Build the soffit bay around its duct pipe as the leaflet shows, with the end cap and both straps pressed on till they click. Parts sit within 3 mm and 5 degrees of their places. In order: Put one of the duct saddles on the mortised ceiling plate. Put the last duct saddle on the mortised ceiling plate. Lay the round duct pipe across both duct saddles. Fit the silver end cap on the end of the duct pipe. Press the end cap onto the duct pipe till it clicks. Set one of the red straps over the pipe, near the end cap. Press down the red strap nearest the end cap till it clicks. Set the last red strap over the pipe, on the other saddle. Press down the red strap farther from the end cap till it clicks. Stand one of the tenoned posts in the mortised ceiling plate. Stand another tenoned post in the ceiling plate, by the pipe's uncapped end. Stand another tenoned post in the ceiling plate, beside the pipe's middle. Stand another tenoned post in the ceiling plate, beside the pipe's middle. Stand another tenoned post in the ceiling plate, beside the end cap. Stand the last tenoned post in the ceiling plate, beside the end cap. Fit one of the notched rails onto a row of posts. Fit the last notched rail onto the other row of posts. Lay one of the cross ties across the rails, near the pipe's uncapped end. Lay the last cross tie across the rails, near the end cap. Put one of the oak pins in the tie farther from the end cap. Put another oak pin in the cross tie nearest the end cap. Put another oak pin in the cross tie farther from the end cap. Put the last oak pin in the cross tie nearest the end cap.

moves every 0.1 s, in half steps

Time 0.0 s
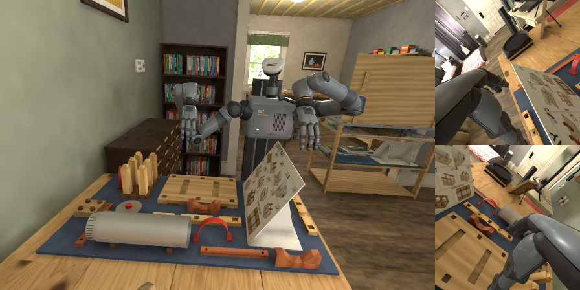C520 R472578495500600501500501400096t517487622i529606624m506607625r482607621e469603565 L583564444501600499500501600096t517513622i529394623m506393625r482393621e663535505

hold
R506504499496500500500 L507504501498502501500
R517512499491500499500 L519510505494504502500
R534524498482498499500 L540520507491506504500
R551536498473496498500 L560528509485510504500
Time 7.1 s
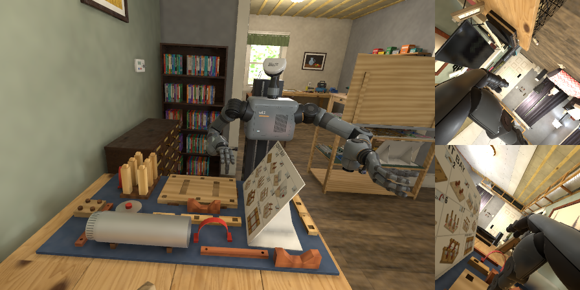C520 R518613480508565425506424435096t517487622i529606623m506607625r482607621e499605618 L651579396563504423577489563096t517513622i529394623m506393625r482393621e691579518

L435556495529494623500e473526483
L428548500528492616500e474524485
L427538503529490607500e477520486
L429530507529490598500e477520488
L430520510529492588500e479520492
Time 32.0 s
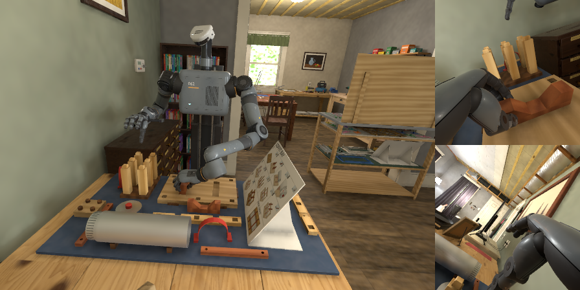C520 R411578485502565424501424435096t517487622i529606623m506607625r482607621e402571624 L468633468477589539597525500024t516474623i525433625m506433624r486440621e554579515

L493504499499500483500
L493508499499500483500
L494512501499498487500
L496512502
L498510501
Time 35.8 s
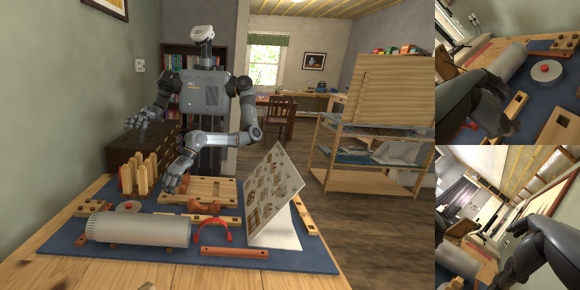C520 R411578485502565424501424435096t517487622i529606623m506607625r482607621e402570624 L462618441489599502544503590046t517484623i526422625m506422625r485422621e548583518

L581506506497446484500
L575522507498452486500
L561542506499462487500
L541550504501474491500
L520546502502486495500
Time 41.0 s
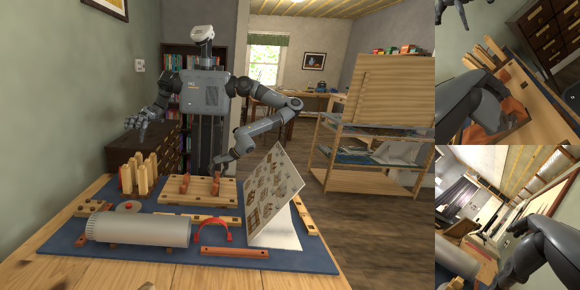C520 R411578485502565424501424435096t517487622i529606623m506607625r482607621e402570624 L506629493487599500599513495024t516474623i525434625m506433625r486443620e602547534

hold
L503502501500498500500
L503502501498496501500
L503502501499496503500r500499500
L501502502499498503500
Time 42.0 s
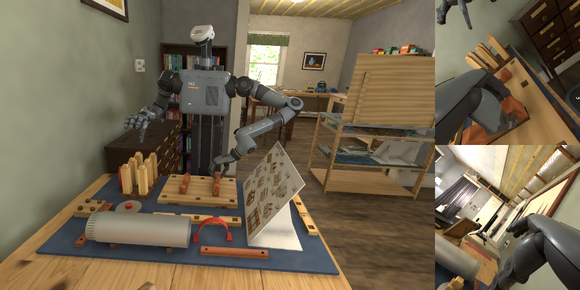C520 R411578485502565424501424435096t517487622i529606623m506607625r482607621e402570624 L507631494484599497599516499024t516474623i525434625m506433625r486442620e603546537

L499510498
L499508498497498499500
L501506497496498500500
L503504501494498501500
L503504501495498498500
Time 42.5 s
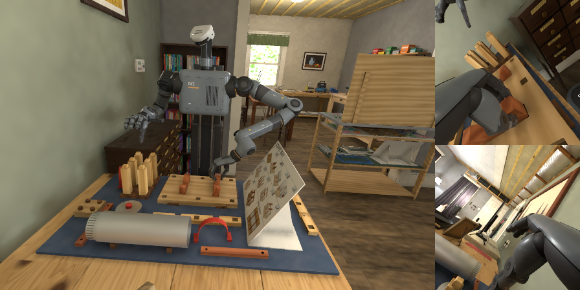C520 R411578485502565424501424435096t517487622i529606623m506607625r482607621e402570624 L507633493484599494599516500024t516474623i525434625m506433625r486442620e603548537

L503502501498498494500
L498502501499498492500
L494504501500500485500t506474492r500501500
L494506501499500483500
L494510501498500486500
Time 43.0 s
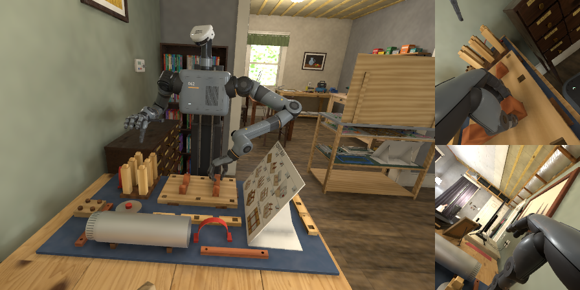C520 R411578485502565424501424435096t517487622i529606623m506607625r482607621e402570624 L506634493494600493600506500024t516474623i525434625m506433625r487443620e601551537

L496512500499500492500
L497512499500500496500r500499500
L500510500
L500506500500500500500
hold
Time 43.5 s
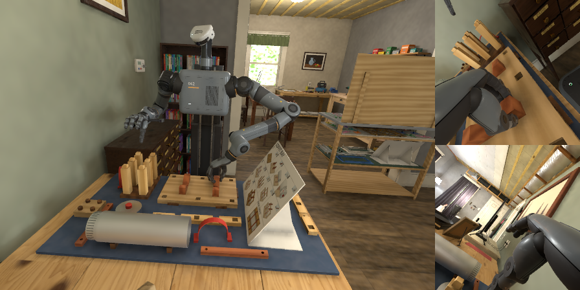C520 R411578485502565424501424435096t517487622i529606623m506607625r482607621e402570624 L506636493498600493600502499024t517474623i525434625m506433625r486442620e600554537

hold
Lt504480495i499512497m500507498r500501500
Lt501493499i500504499m500502499
Lt500501500i500499500m500499500r500499500
Lt500501500i500499500m500499500r500498500
Lt500501500i500498500m500498500r500497500
Lt500502500i500498500m500498500r500496500
L501502502t500505500i501494500m500494500r500494500
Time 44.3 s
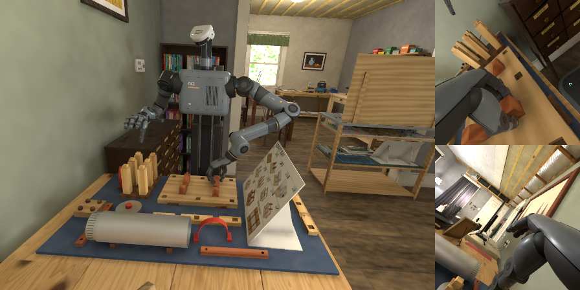C520 R411578485502565424501424435096t517487622i529606623m506607625r482607621e402570624 L506636493498600493600502500030t516477624i525431625m506430625r486441619e600554537

Lt501508500i501491500m500491500r498480501
Lt501506500m500494500r498480501
Lt500503500i500497500r499484501
Lr500497500
Lr500502500
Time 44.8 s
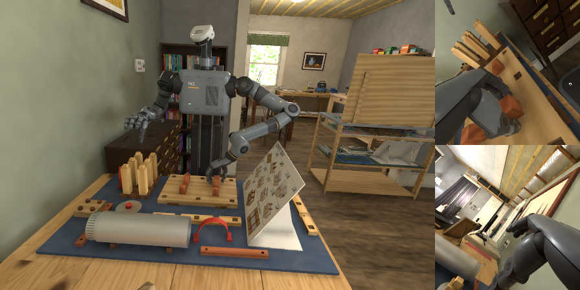C520 R411578485502565424501424435096t517487622i529606623m506607625r482607621e402570624 L506637494498600493600502500045t517484624i526423625m506423625r484419621e600554537

L500496500
L500484500
L501470497
L511454484502498499500r500501500
L523442468502496499500
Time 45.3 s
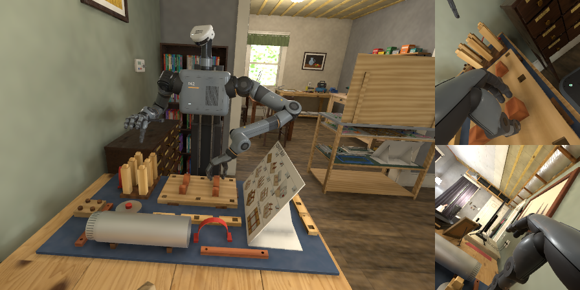C520 R411578485502565424501424435096t517487622i529606623m506607625r482607621e402570624 L507631492498600493600502500045t517484624i526423625m506423625r485422621e601550536

L533436451502494499500
L543434438502492499500
L547434432503490501500
L546434430503488501500
L547436432504488498500
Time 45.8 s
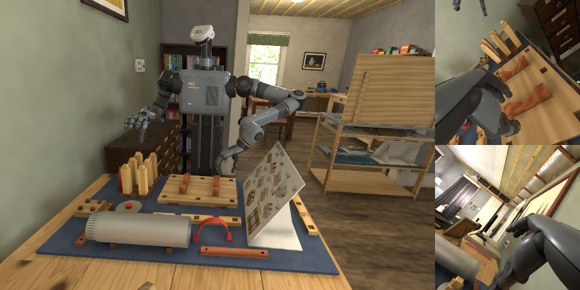C520 R411578485502565424501424435096t517487622i529606623m506607625r482607621e402570624 L518613476499600494600502509045t517484624i526423625m506423625r485423621e605535534

L547436432504490498500
L547436432502490499500
L547436432502490499500
L547434432504490498500
L545436433504490498500
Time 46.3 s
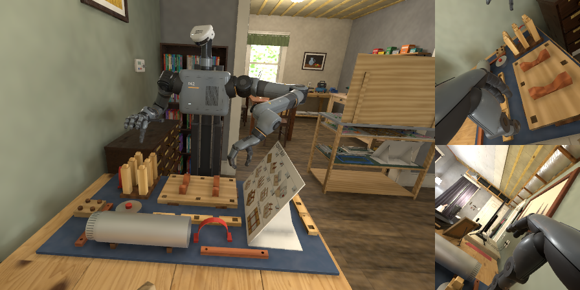C520 R411578485502565424501424435096t517487622i529606623m506607625r482607621e402570624 L531595458500600497598500518045t517484624i526423625m506423625r485423621e605528531

L542440436502490499500
L538446442502490499500
L531458456
L520474472500496500500
L509488485
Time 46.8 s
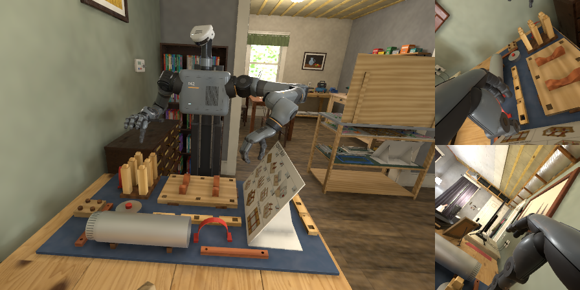C520 R411578485502565424501424435096t517487622i529606623m506607625r482607621e402570624 L540583445500600498597500525045t517484624i526423625m506423625r485423621e603527527

hold
L500498500
hold
hold
R501498497497500499500
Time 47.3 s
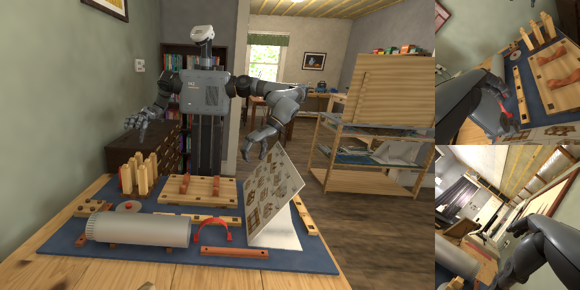C520 R411578485502565424501424435096t517487622i529606623m506607625r482607621e402570624 L540582444500600498597500525045t517484624i526423625m506423625r485423621e603527527

R500490489494500496500
R499482478491502493500e507526480
R497474467487504490500e517542469
R496468456484504487500e496536456
R492466447482506484500e478534444
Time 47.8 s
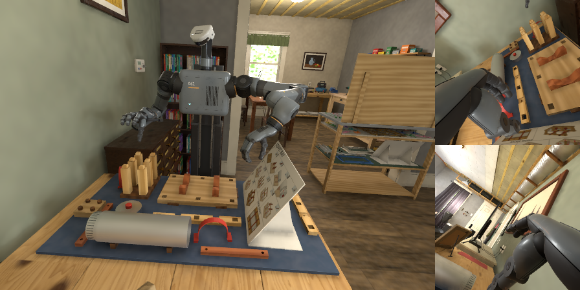C520 R411572478505557418494418443096t517487622i529606623m506607625r482607621e400576617 L540582444500600498597500525045t517484624i526423625m506423625r485423621e603527527

R489470439483508481500e476536434
R487480429489512481500e478538423
R490484421493512479500e477538412 L500500500
R493500414502512480500e478534403
R502516408510512483500e479526396
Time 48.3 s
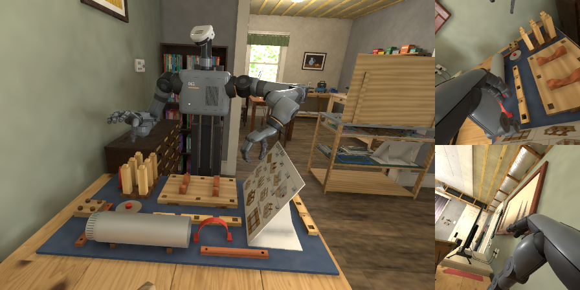C520 R408567458507549413473417451096t517487622i529606623m506607625r482607621e393585595 L540582444500600498597500525045t517484624i526423625m506423625r485423621e603527527

R513532405520508487500e479518389
R525544406529504492500e480510387
R538554412537500499500e482500388
R550560420541494504500e487490388
R556560432545488509500e490482396
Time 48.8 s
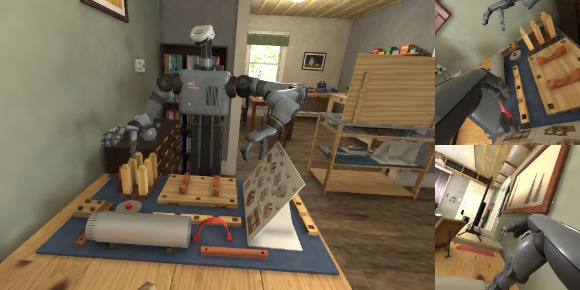C520 R416580434509570429468434432096t517487622i529606623m506607625r482607621e389587565 L540582444501600498597500525045t517484624i526423625m506423625r485423621e603527527

R555558446548486514500e490476402
R552554460545484518500e492472412
R549548472540482518500e495472422
R542538482536480517500e496472434
R533528490530482515500
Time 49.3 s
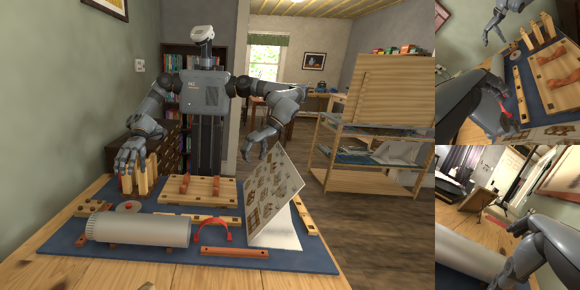C520 R429595425505592462488462408096t517487622i529606623m506607625r482607621e388580543 L540582444501600498597500525045t517484624i526423625m506423625r485423621e603527527

R523520497525486513500
R515514500517490510500
R508508499509494507500
hold
hold
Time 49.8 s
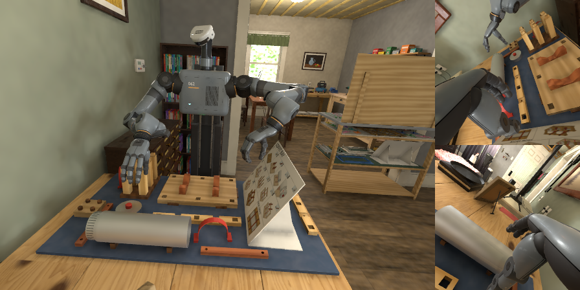C520 R433598424499597475498475403096t517487622i529606623m506607625r482607621e388577536 L540582444500600498597500525045t517484624i526423625m506423625r485423621e603527527

hold
Rt500499500i500501500
Rt500494498i501507497m500504498r500502499
Rt500486493i502514492m500512493r499508496
Rt500481488i502520486m500517489r498516490
Rt500482487i502517488m500516488r498517488
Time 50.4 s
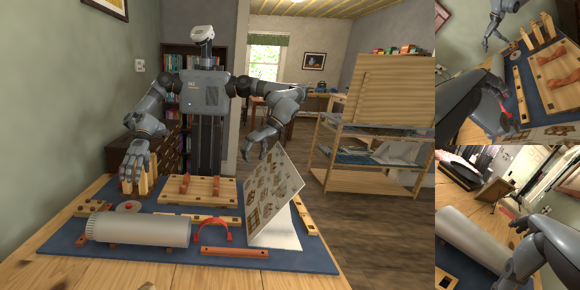C520 R433598424500597475498475403096t517474616i531622615m506621616r481619614e388577536 L540582444500600498597500525045t517484624i526423625m506423625r485423621e603527527

Ri501511489r499511491
Rm500508493r499507494
Rt500497497r499506495
hold
R503504497502500499500t500505503i499494505m500494505r501495504
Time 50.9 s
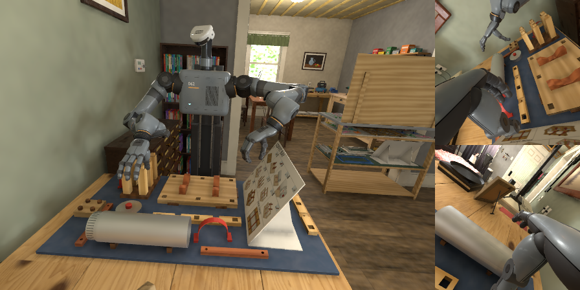C520 R433598424500597475498475403096t517463607i532629607m506631607r480630605e388577536 L540582444500600498597500525045t517484624i526423625m506423625r485423621e603527527

R505512487504500500500t500508508i499489509m500488510
R510526472509500501500t500508508i500498502m500498501
R517540453513500499500t500510505i500494503m500497501r501494505
R521552439517502499500t500501501i500496503m500497503r500496503
R526562428520502500500t500502501m500496504
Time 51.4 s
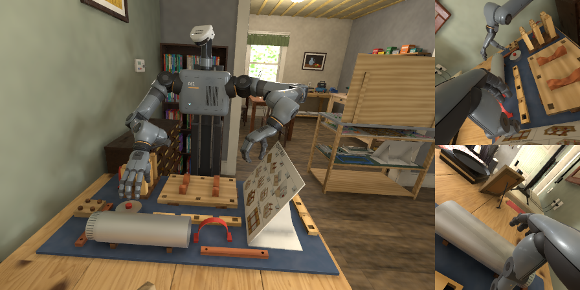C520 R436608413500599487497487401096t517474616i531619615m506622615r481620613e395575526 L540582444501600498597500525045t517484624i526423625m506423625r485423621e603527527

R527564425520500500500i500500501m500499502r500499501
R525560431518500501500t500508503i500496501m500498500
R519548444513502501500t500498499i500499500m500499501
R514532461509502501500t500499499i500498501m500498501
R508518477t500504502i500496502m500496502
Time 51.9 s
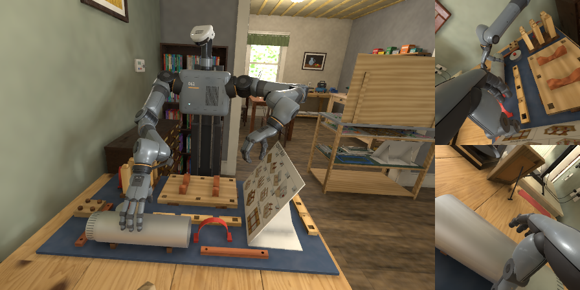C520 R442622399500600501496501400096t517475616i530617616m506619617r481620614e414566509 L540582444501600498597500525045t517484624i526423625m506423625r485423621e603527527

R502508490500500500500t500499499i500501500m500499500
Rt500498499m500501500
hold
hold
R500512500
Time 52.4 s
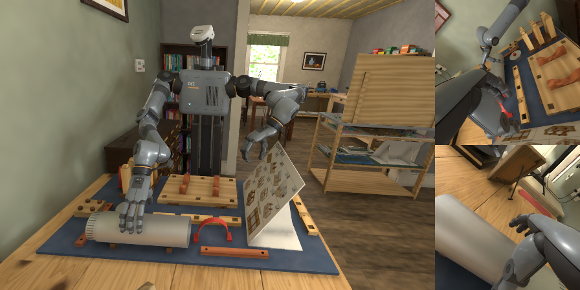C520 R442622398500600501497501400096t517474616i530618616m506620617r481620614e416565508 L540582444500600498597500525045t517484624i526423625m506423625r485423621e603527527

R498524501
R498536501
R498544501
R498544501
R500536500
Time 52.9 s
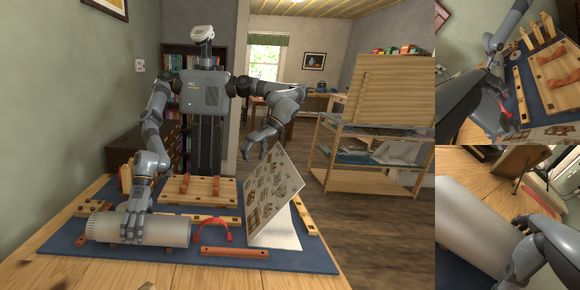C520 R441633399500600501497501400096t517474616i530618616m506620617r481620614e420566508 L540582444500600498597500525045t517484624i526423625m506423625r485423621e603527527

R500528500
R500522500
R501512502498500501500
hold
hold
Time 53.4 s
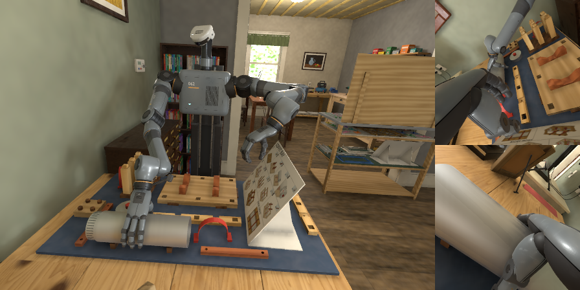C520 R442637399499600500497500400096t517474616i531619616m506620617r481620614e423566508 L540582444500600498597500525045t517484624i526423625m506423625r485423621e603527527

hold
Rt500506502m500494504r501493504
Rt500511505m500488507r501488507
Rt500512505m500487506r501488506
Rt500508504m500487503r501488504
Rm500489501r500502499
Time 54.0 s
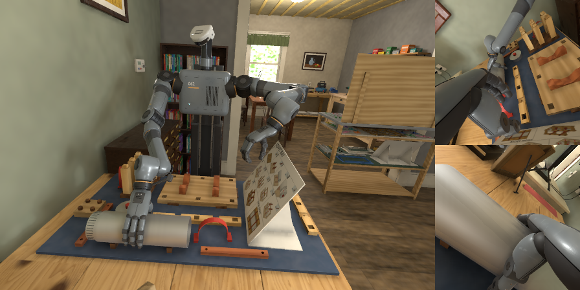C520 R442636398499600500497500400096t517486621i530618616m506607624r482608619e423566507 L540582444500600498597500525045t517484624i526423625m506423625r485423621e603527527

Rt500496499m500502500r500502500
Rt500499499i500495502m500500501r500501500
Rt500512502i499489504m500495501r500496501
Rt500523505i499484506m500490502r500494502
Rt500520504i499487504m500491501r500496501
